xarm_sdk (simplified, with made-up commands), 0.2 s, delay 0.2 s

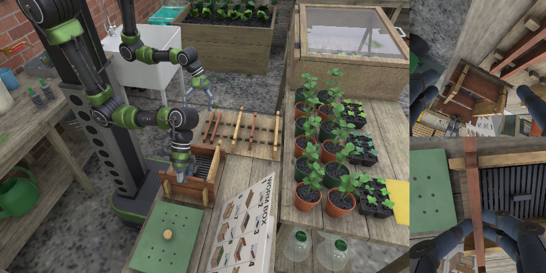R 467 -354 146, 0 7 -100, -1 100 7, 7, tips 0 -12 145, 12 11 146, -12 11 146. L 399 41 142, 2 -62 -78, 90 35 -25, 100, tips 0 59 146, 12 -57 147, -12 -58 146. Base. Camera 697 -822 864, -21 67 -71, 97 26 -4
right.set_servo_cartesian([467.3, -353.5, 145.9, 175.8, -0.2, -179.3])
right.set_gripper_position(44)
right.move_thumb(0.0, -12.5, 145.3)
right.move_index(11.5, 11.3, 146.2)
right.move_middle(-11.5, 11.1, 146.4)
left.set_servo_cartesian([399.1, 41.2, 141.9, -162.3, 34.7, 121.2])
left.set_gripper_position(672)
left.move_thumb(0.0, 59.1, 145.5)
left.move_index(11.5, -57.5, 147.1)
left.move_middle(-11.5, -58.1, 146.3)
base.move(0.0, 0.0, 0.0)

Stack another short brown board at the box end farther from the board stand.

right.set_servo_cartesian([467.2, -353.2, 140.7, 175.8, -0.1, -179.3])
right.set_gripper_position(52)
right.move_thumb(0.0, -14.6, 145.3)
right.move_index(11.5, 12.4, 146.2)
right.move_middle(-11.5, 13.2, 146.4)
left.set_servo_cartesian([399.0, 41.2, 142.0, -162.3, 34.7, 121.2])
left.set_gripper_position(674)
left.move_index(11.5, -57.9, 147.1)
left.move_middle(-11.5, -58.2, 146.2)
base.move(0.1, 0.2, 0.0)
